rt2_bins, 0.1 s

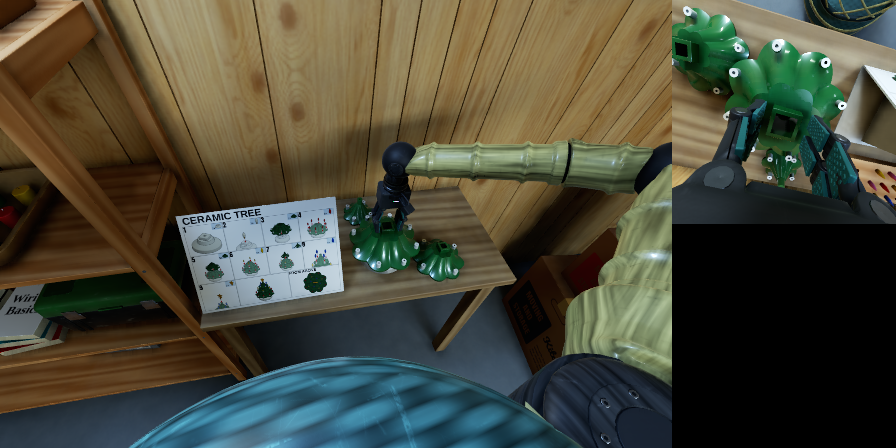R 639 -365 160, 0 0 -100, 21 98 0, 56. Base. Head -19 49. Camera 124 -26 847, 62 -21 -76, -32 -95 0

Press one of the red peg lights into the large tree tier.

0 138 136 132 128 128 127 201 128 128 128 128 128
